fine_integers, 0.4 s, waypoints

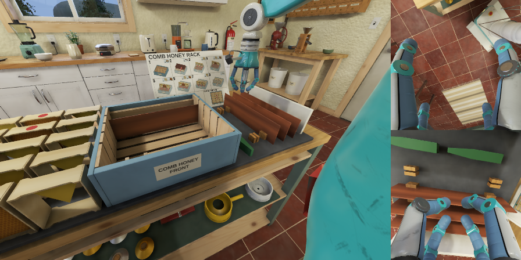R 396 -590 175, -1 0 -100, 51 -86 0, 26, tips 0 -20 123, 20 0 123, 0 20 123, -20 0 123. L 323 341 448, 0 0 -100, 0 -100 0, 126, tips 0 73 123, 73 0 123, 0 -73 123, -73 0 123. Base. Head -46 34. Camera 138 -64 358, 58 -59 -56, -72 -70 0
39632,-58983,17484,-30299,-8283,82,2604,0,-1967,12327,1993,0,12324,0,1977,12337,-2005,0,12317,32327,34117,44761,31376,11,-16,12610,0,7273,12312,7280,0,12308,0,-7277,12309,-7278,0,12309,0,0,0,-7997,5993

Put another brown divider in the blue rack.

37711,-61981,15638,-30802,-5917,13,2639,0,-2042,12331,2005,0,12321,0,1988,12333,-2016,0,12313,32326,34141,44723,31378,13,-26,12610,0,7273,12312,7281,0,12308,0,-7277,12309,-7279,0,12308,2,0,-5,-7993,5994
